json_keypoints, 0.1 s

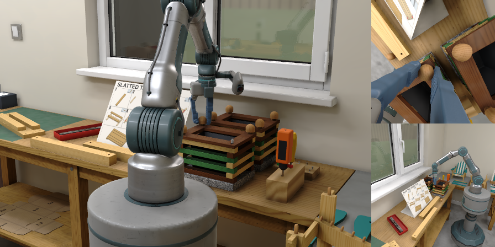R 588 -29 183, -1 0 -100, 37 -93 0, 29. Base. Camera -1107 -351 647, 94 22 -27, 23 -97 0
{"arm": {"points": [589.0, -28.8, 302.8, 579.2, -6.1, 182.8, 597.3, -51.9, 182.8]}, "base": [0.0, 0.0, 0.000]}

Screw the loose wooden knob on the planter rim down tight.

{"arm": {"points": [588.9, -28.5, 303.5, 576.5, 0.9, 183.6, 599.9, -58.0, 183.4]}, "base": [0.0, -0.1, 0.000]}
